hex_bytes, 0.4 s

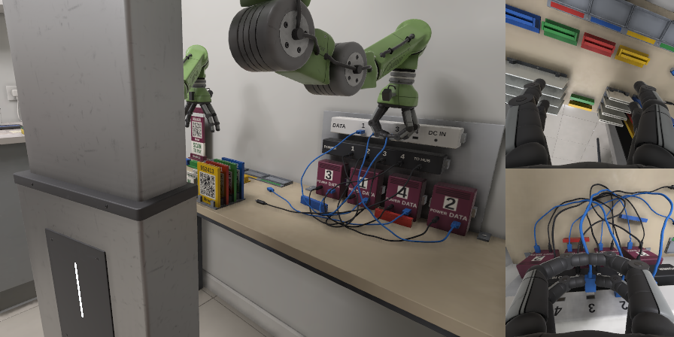R 372 133 825, -4 100 6, -74 -7 67, 0, tips 19 -6 128, 18 3 129, -18 14 130, -18 -14 130. L -206 160 1204, 0 100 2, 89 1 -46, 126, tips 18 74 147, 18 -74 147, -18 -74 147, -18 74 147. Base. Camera 367, 1 26 97, 100 -2 0

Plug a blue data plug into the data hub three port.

80B805805800800800FFF8008008008008008008008008008008008007F87FC7FD800800800000800800800800800800800800800800800800800800800
